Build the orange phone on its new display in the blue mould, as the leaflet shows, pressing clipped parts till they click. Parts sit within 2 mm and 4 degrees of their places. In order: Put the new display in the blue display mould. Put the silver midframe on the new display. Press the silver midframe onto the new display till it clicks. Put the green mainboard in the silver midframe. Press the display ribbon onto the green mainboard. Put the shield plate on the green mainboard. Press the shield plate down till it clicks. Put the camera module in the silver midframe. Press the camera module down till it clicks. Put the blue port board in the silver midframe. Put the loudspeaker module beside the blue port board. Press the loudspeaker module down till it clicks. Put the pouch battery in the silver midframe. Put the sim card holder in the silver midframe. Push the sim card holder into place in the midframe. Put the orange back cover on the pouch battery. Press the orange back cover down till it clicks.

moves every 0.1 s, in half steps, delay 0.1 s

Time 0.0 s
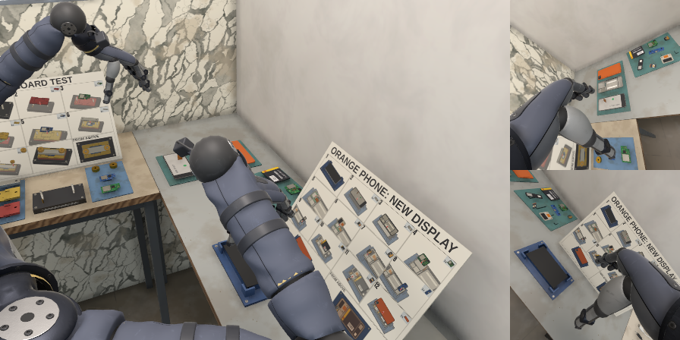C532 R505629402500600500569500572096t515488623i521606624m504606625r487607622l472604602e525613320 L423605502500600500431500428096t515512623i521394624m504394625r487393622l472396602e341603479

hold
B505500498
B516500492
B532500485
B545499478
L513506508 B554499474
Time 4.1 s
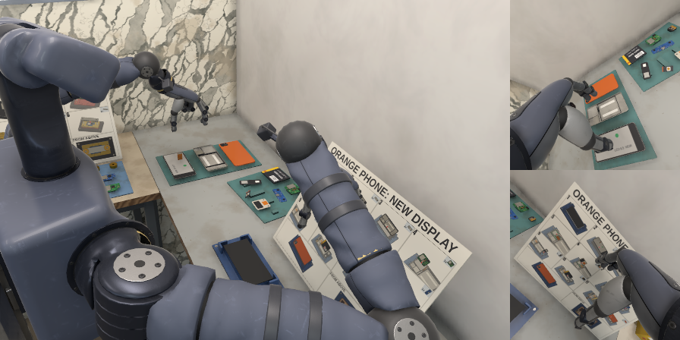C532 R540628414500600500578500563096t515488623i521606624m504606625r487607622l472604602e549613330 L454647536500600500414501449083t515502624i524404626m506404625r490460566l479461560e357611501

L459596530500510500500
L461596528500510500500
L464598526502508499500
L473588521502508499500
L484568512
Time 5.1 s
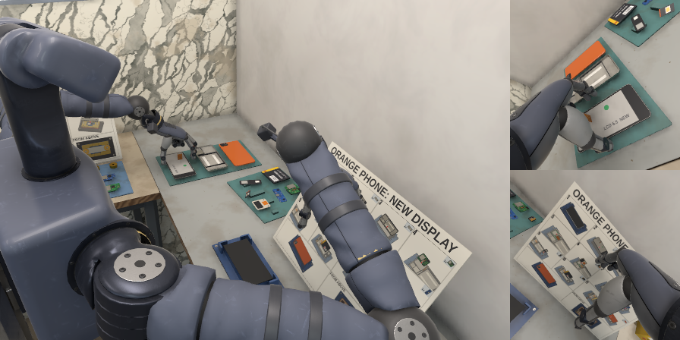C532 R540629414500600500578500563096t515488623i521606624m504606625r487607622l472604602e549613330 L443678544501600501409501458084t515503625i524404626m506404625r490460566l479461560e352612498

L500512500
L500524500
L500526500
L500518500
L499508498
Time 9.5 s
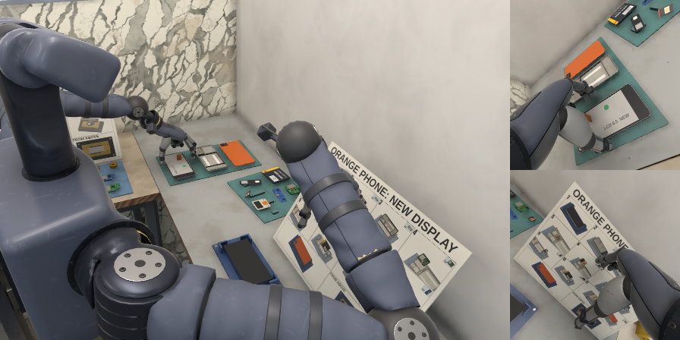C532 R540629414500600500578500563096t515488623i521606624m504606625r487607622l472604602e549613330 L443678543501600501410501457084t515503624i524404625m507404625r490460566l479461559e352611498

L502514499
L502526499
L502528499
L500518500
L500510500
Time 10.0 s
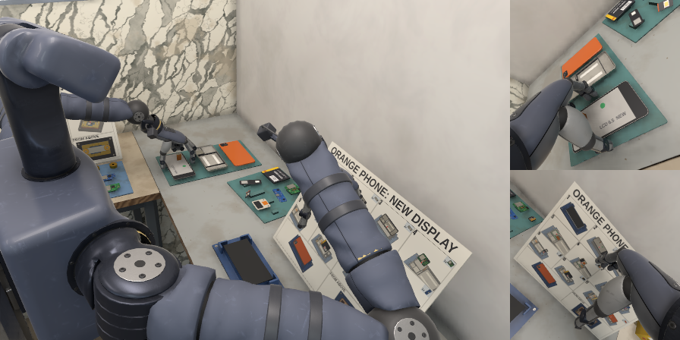C532 R540629414500600500578500563096t515488623i521606624m504606625r487607622l472604602e549613330 L443683543501600501410501457084t515503624i524404625m507404625r490460566l479461559e352612498

hold
hold
Lt500496500i500504500m500504500
Lt500495500i500505500m500505500
Lt500495500
Lt500494500i500505500m500505500
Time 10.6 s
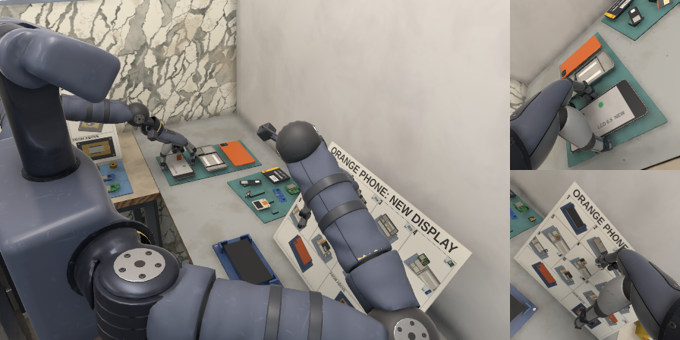C532 R540628414500600500578500563096t515488623i521606624m504606625r487607622l472604602e549613330 L443684543501600501410501457078t515501624i524409625m507407625r490460566l479461559e352612498

Lt500494500m500505500
Lt500496500i500501500m500501500
Lt500492501i500503500m500503500r500500499l500500499
Lt501488501i499505500m500505500r500500497l501500497
hold
Lt501488500i500505500r500500497
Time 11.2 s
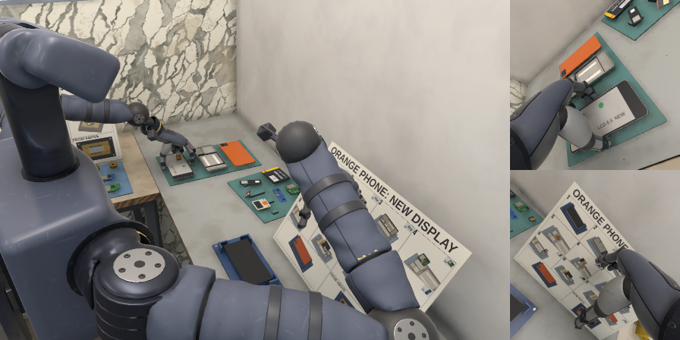C532 R540628414500600500578500563096t515488623i521606624m504606625r487607622l472604602e549613330 L443683543501600501410501457071t515497624i523412625m507412625r490460563l479461557e353612498

Lr500500497l501499497
L502498499t500488500
L502492499r500500497
L501484502i499505500r500500497l500500498
L502474496
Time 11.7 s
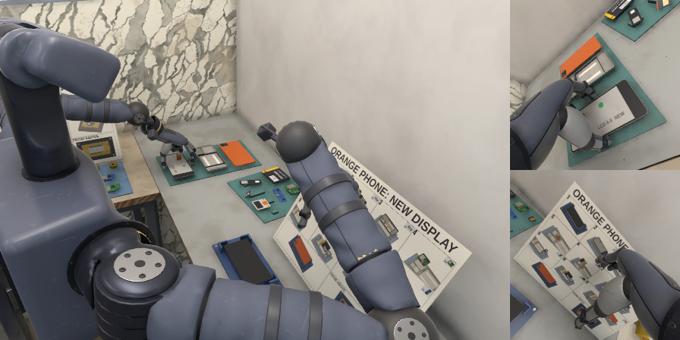C532 R540629414500600500578500563096t515488623i521606624m504606625r487607622l472604602e549613330 L443682543501600501410501457070t515496624i524412625m507411625r491460559l479460554e352612498

L513462475
L526456454t501489500m499505499r499499498l500499498
L537466429
L545480411
L551492403i500506500m500505500r500498499l500499499
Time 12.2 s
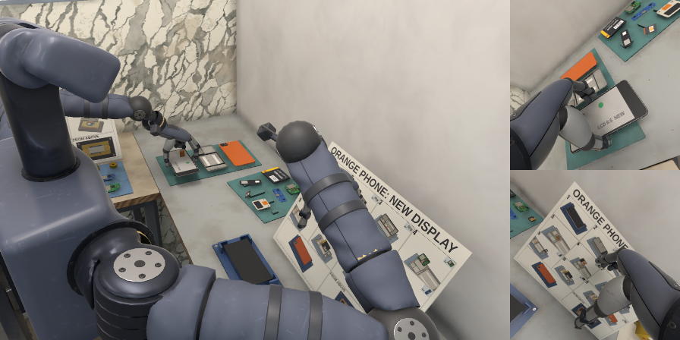C532 R540628414500600500578500563096t515488623i521606624m504606625r487607622l472604602e549613330 L450674528501600501410501457070t515496624i523412625m506411625r490459557l479459551e352611498

L553498402
L553500402499502498500
L551500403
L551500403e552538521
L553500402e562542523
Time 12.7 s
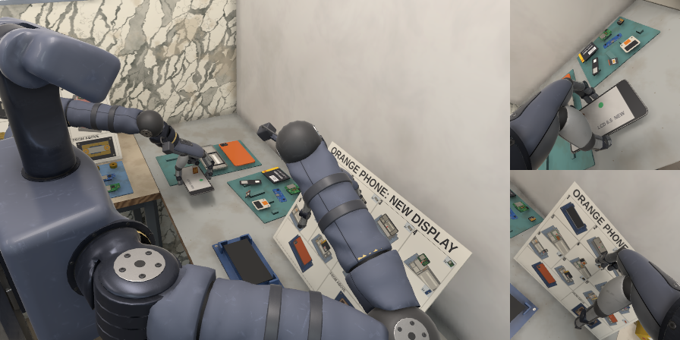C532 R540628414500600500578500563096t515488623i521606624m504606625r487607622l472604602e549613330 L464673502501600501410502457070t515496624i524412625m506411625r490458556l478458551e361619502

L553498402
L550500402
L551500403
L551500403
L553500402e615552499
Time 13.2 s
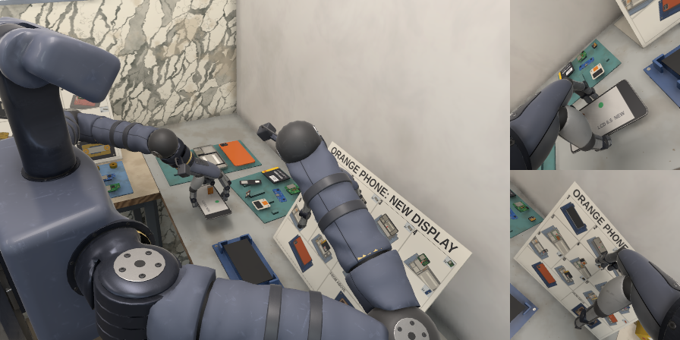C532 R540628414500600500578500563096t515488623i521606624m504606625r487607622l472604602e549613330 L478673476502600501410502457070t515496624i524412625m506411625r490458556l478458551e385634506

L552500400
L551498403
L550500402
L550500402500502500500
L551500403e616524451
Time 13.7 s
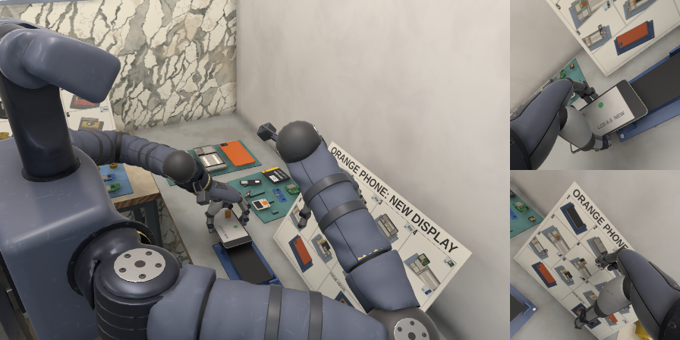C532 R540628414500600500578500563096t515488623i521606624m504606625r487607622l472604602e549613330 L492673450501600501409502458070t515496624i524412625m506411625r490458556l478458551e417646499

L551504406e606518446
L545512414e591518443
L530518440
L515522469
L505516490
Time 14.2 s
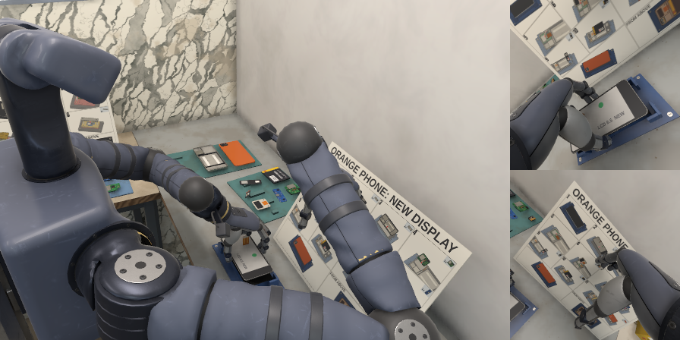C532 R540629413500600500578500563096t515488623i521606624m504606625r487607622l472604602e549613330 L502677431501600501409501458070t515496624i524412625m506411625r490458556l478458551e437651487

L500506497
hold
Lt499489500
hold
L501504502503500503500
